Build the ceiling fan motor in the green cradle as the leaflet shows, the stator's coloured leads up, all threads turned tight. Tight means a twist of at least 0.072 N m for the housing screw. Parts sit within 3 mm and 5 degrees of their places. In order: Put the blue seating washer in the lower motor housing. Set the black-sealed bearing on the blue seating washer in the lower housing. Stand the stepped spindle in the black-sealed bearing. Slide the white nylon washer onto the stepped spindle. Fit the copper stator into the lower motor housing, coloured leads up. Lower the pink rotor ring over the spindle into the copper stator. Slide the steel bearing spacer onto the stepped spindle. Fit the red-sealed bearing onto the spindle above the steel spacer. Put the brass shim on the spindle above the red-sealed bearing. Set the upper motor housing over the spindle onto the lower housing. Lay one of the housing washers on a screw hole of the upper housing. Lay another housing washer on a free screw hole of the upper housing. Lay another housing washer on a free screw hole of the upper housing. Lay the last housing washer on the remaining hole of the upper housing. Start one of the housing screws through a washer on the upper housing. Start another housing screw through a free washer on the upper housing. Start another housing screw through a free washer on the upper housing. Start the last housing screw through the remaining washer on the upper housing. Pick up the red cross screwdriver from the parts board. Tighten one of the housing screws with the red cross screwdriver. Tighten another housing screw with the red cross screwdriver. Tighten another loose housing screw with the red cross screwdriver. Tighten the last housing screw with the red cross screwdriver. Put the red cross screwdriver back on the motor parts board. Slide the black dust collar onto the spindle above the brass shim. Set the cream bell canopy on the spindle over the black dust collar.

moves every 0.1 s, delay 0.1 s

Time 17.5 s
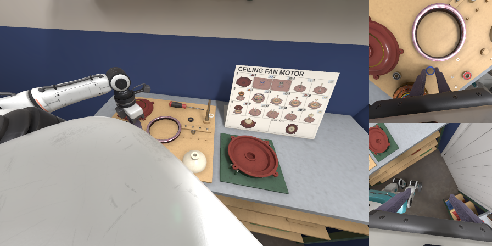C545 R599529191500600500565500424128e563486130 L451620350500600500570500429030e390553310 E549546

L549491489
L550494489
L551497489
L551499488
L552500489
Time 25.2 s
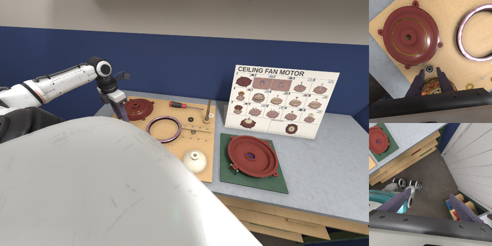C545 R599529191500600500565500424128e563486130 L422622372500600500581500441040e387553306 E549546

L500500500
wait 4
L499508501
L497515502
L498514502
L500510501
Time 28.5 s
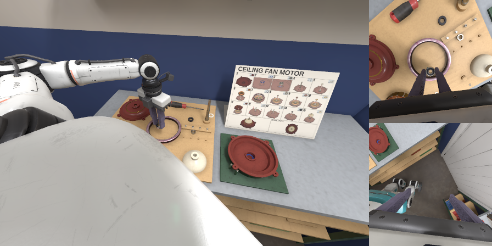C545 R599529191500600500565500424128e563486130 L476615355499600501581501442031e407539333 E549546

L552499482
L552500483e547476525
L552500483e550477521
L553498484
L552499483
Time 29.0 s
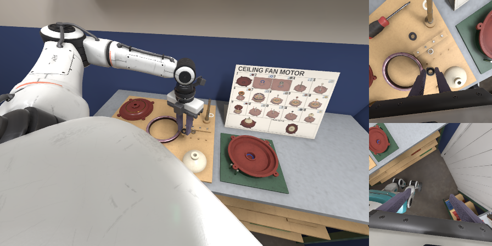C545 R599528191500600500565500424128e562486131 L504614345499600500581501442031e436527347 E549546

L552500483
L552500484
L553500484
L552500483e553496496
L552502483e552498492
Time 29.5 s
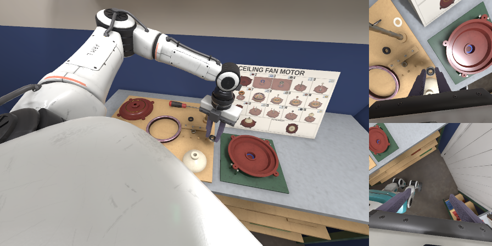C545 R599528191500600500565500424128e562486131 L534614336499600500581501442031e467523348 E549546

L552504483e550503489
L551508483e550507485
L549510485e545510483
L540511487e536512484
L530510491e527509486
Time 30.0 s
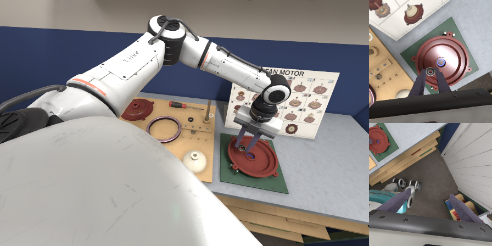C545 R599529191500600500565500424128e562486130 L561619326499600500581501442031e494528339 E549546

L517506496
L505501499500500499500
hold
hold
L500500501
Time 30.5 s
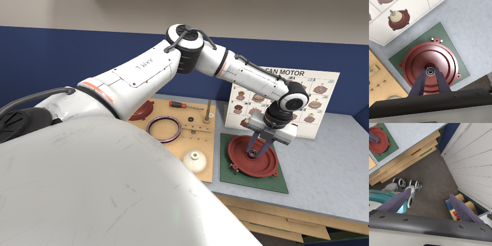C545 R599528191500600500565500424128e563486130 L568621324500600500581500442031e498529337 E549546

hold
hold
hold
hold
L500506500
L500511500
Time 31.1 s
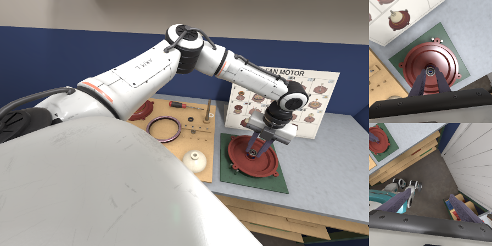C545 R599528191500600500565500424128e563486131 L568622325500600500581500442031e498530337 E549546

L500511500
L500507500
hold
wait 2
L500498501
L499496501
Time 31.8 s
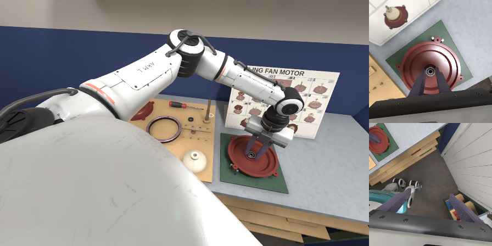C545 R599529191500600500565500424128e563486130 L567625325500600500581500442031e498532337 E549546

L499496501
hold
L501502500
L501505500
hold
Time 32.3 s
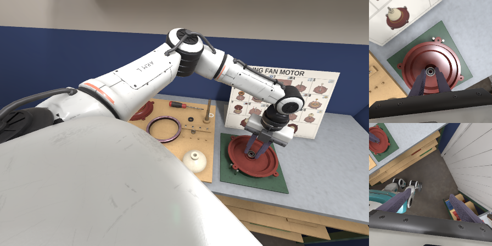C545 R599528191500600500565500424128e563486131 L567624325500600500581500442031e498532337 E549546

hold
L499502500
hold
hold
L500498500
L500496500
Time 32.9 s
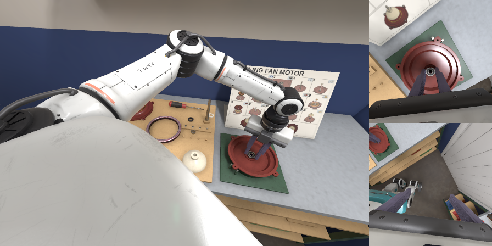C545 R599529191500600500565500424128e563486131 L567625325500600500581500442031e498532338 E549546

L501496500
hold
L501502499
L501505500
L500504500
